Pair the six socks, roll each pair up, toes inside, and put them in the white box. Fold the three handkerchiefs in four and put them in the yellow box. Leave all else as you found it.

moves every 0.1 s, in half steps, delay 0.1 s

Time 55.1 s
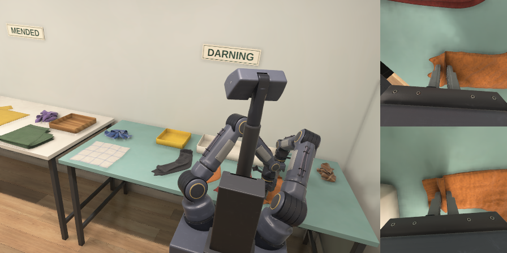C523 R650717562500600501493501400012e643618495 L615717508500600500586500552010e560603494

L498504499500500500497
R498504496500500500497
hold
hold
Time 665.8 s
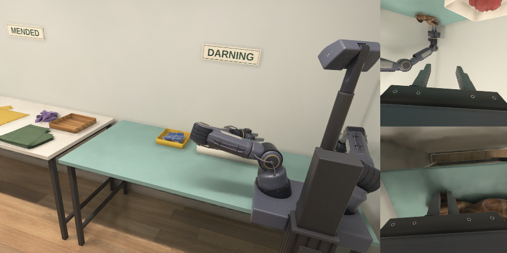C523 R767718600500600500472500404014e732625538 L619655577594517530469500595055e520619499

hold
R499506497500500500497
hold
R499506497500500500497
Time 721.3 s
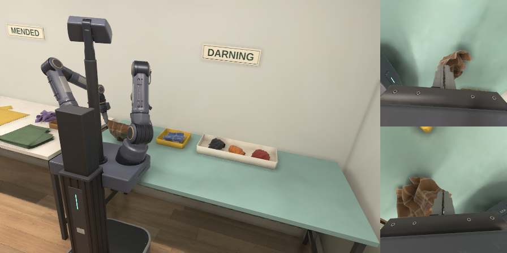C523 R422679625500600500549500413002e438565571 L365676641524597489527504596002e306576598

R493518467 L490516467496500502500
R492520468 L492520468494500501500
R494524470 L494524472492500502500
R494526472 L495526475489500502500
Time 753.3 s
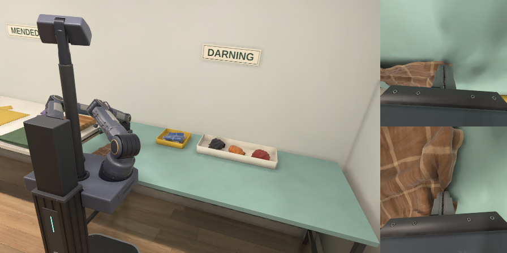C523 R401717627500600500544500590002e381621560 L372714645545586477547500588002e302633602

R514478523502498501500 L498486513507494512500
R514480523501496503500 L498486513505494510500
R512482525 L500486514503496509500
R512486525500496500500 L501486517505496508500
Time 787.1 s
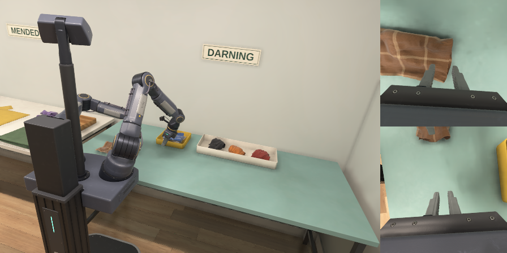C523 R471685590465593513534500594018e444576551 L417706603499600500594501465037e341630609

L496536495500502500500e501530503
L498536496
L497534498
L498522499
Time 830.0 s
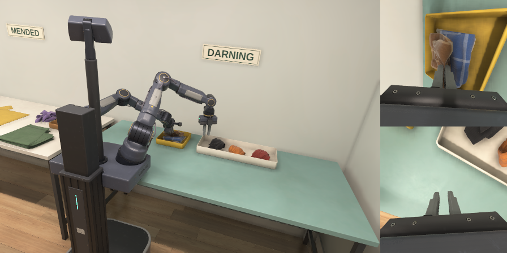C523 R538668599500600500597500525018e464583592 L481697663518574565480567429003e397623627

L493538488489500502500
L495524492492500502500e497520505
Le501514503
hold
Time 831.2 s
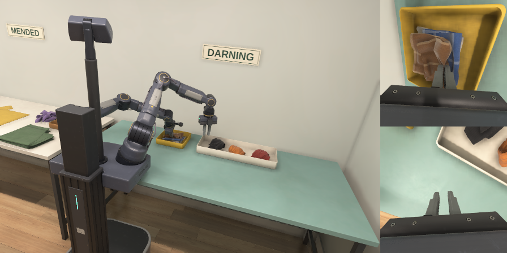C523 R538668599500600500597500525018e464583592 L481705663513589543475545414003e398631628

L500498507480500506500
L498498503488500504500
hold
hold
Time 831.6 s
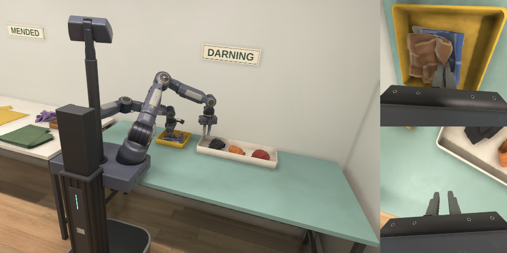C523 R538668599500600500597500525018e464583592 L481705665509595530474531409003e401635626

L498498499500500500500
hold
hold
hold
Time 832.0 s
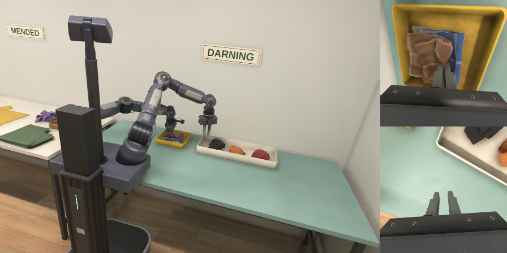C523 R538668599500600500597500525018e464583592 L481705665509595530474531409003e402635626

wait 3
L494498494500500500531
L493498488
L494498487
L494498487
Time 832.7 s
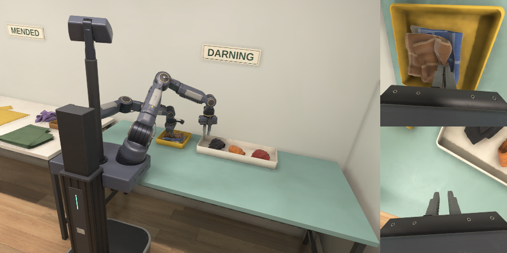C523 R538668599500600500597500525018e464583592 L481705663508595530474531409003e401634626

L494498487
L493498488
hold
hold
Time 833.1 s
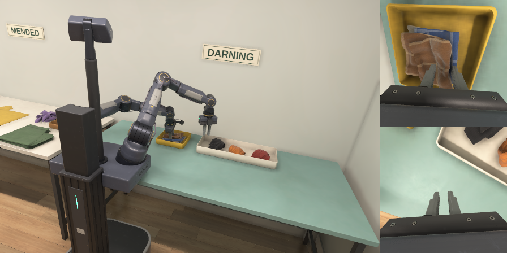C523 R538668599500600500597500525018e464583592 L480705661509595530474531409034e400633627

hold
hold
L497480491
L495460482e492482505
L493450481
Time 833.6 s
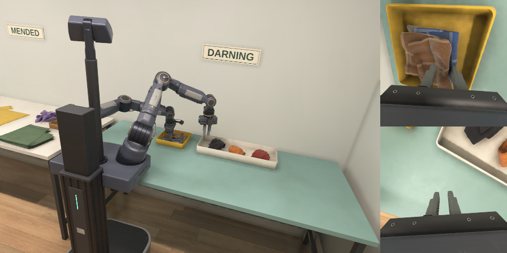C523 R538668599500600500597500525018e464583592 L480704661508595530474531409034e399632627

L492450487497500501500
L488450497494500501500
L482450505492500502500
L475456510489500502500
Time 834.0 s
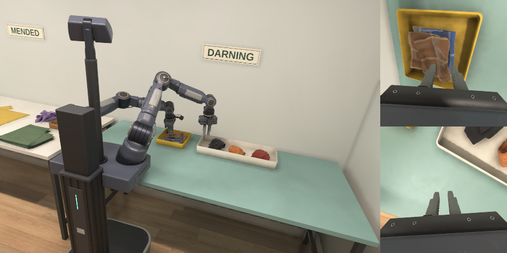C523 R538668599500600500597500525018e464583592 L479694658508596528473529408034e397627628

L470460514491500503500
L466464516492500502500
L467466514492500502500
L476478511
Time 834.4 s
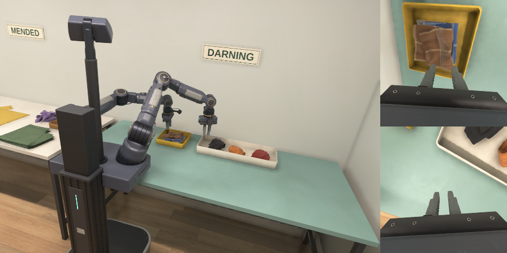C523 R538668599500600500597500525018e464583592 L473685661507597522473523406034e393622630

hold
hold
hold
R492500509500494500540 L466488494498490499500e467492517
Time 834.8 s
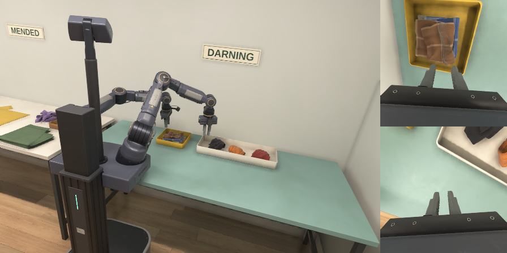C523 R538668599500600500597500525018e464583592 L471683663506598520473520406034e391621631

R485502519500486500540 L433478489496482499500e433480530
R480502527500484500540 L416470490494478498500e419472533
R480502527500484500540 L418472487492478497500e423472526
R481504528500484500540 L419476485491478499500e425474520
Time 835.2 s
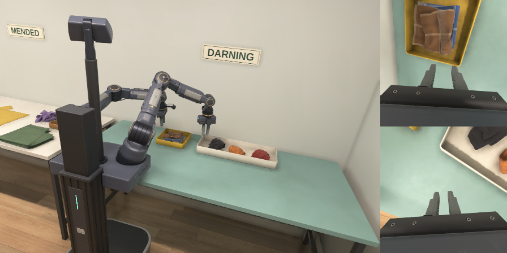C523 R536668602500600500595500532019e463583593 L460679661505598518483518403034e380617636

R480504527501484498540 L416478486493480500500e422476516
R478504531501484498532 L416478486493480500500
R475504531500484500500 L417480484494480498500
R471504536500484500500 L418484482494480498500
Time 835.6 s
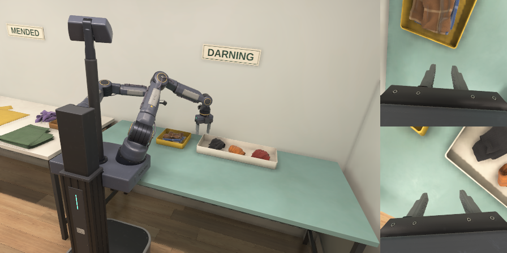C523 R532670609500600500591500542077e460583594 L443675658503599513498513401034e364612639

R469506540500484500500 L418486482493480500500e423482500
R460508550500482500500 L416486483493478500500e426484497
R456510557500482500500 L417488484494480501500e426482492
R450510563500482500500 L417488481494482501500e427480488
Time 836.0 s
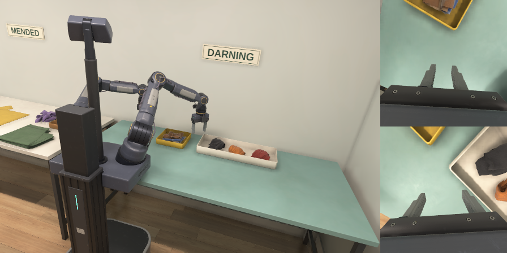C523 R526671618500600500585500553080e456584596 L427672655503600510513509401034e347607639

R448510564500482500500 L418488482494482501500e429480485
R450512563500482500500 L424490481494482501500e434482481
R448512564502482501500 L426490482494482501500e436482477
R447512563502482501500 L427492481496484499500e435484474
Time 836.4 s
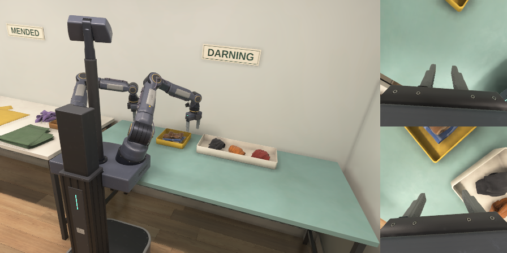C523 R516674631500600499577500564080e450587599 L410670652501600506526506404034e332602636

R448512561501484498500 L430492483497484501500
R450514563501484498500 L431492481496484502500
R447514563502482501500 L431494481494484501500
R449516560502482501500 L434496481494482501500
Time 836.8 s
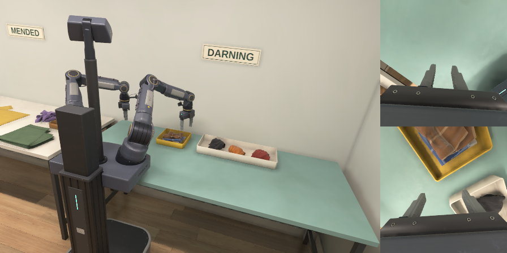C523 R505677645501600500569500573080e444591602 L395668648500600504537503407034e319598629

R448518561500482500500 L434496481496480499500e448488463
R449520560500482500500 L441496481497482501500e454490465
R449522560500484500500 L447498482497486501500
R450526558502486501500 L452498483499488502500
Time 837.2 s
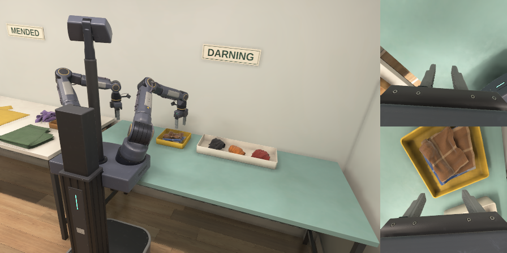C523 R494681658500600499559500581080e440597606 L382668645500600501549501413034e308594621

R451528556502486501500 L455498485500488500500
R449534555502484501500 L455498485500488500500
R452536552500484500500 L458498484500488500500
R452538552500484500500 L460500484500486500500e476490467
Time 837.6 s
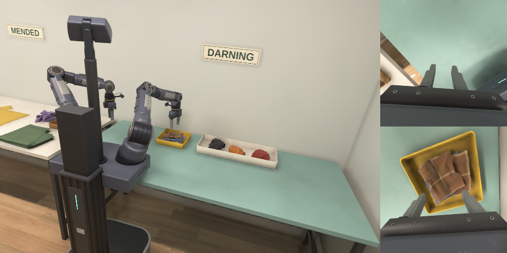C523 R483687670500600500549500587080e438605610 L372668642500600500556500417034e301590612

R455536547502486501500 L465500484500486500500e479492470
R471524529503492499500 L479498489
hold
hold
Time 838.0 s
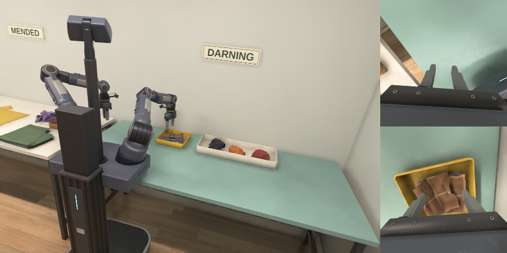C523 R474694679500600500541500591080e438614613 L365668639500600500563500422034e297588605

hold
L501500498
hold
R504498498
L504500498
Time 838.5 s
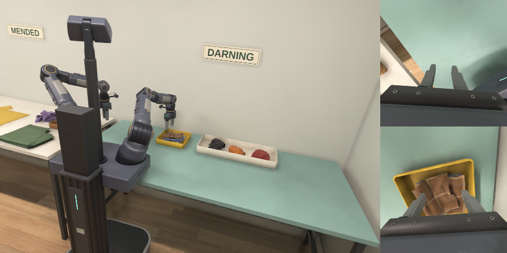C523 R474694679500600500541500591080e437614613 L365668639500600500563500422034e297588605

hold
hold
hold
R505514503499498502500
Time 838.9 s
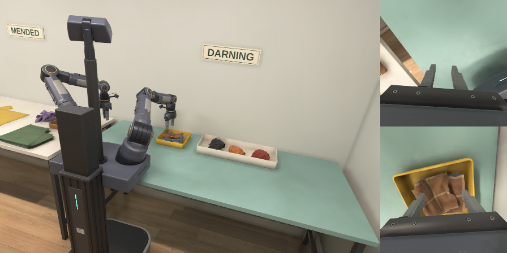C523 R475694680500600500541500591080e438614613 L365668639500600500563500422034e297588606

R506530509496498502500
R508538510496500502500
R506536509
R505536503499500502500
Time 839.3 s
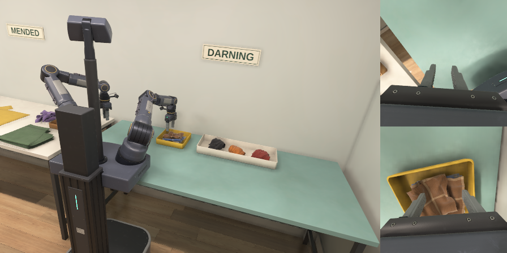C523 R476699681499600498540502592080e441619615 L365668639500600500563500422034e297588606

R502540501
R501540498499500502500
R499540497
R499538497
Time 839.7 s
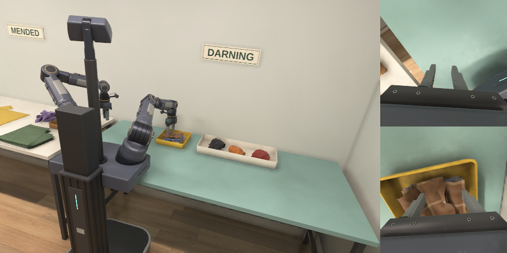C523 R476708682499600497540503592080e444626617 L365668639500600500563500422034e297588606

R499536497
R501522498
hold
hold
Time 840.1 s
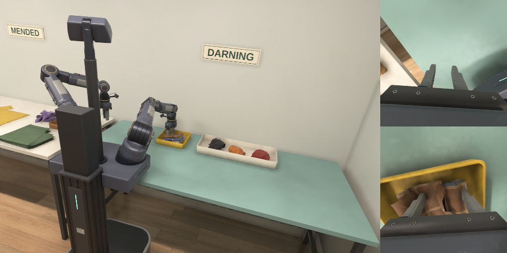C523 R476715682498600497540504591080e444630617 L365668639500600500563500422034e297588606

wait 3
R499500497
R499502497
hold
hold
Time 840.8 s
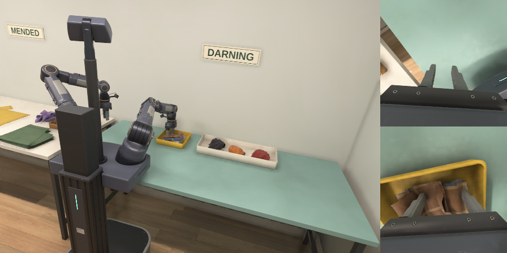C523 R476715682498600497540504591080e444631617 L365668639500600500563500422034e297588606

R502500497
R502502497
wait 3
R501502498
hold
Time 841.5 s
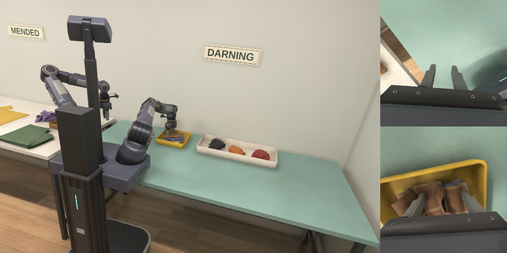C523 R476715682498600497540504591080e445631617 L365668639500600500563500422034e297588606

hold
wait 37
R499502497497500501500
R501502498493500503500
hold
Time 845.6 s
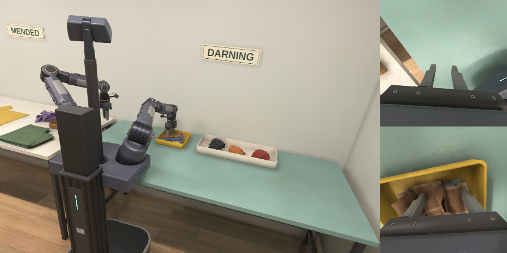C523 R476715682498600496540505591080e445632617 L365668639500600500563500422034e297588606

hold
hold
R501502496500500500497
R501502498
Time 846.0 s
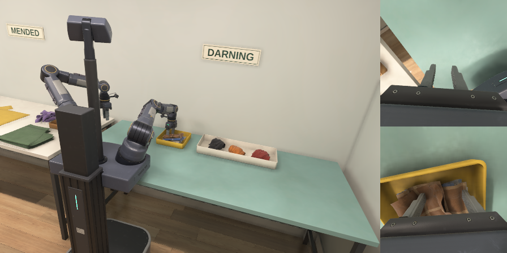C523 R476715682497600494540507591080e447634617 L365668639500600500563500422034e297588606

hold
R502502501499500502508
R502502501499500502497
R503502502
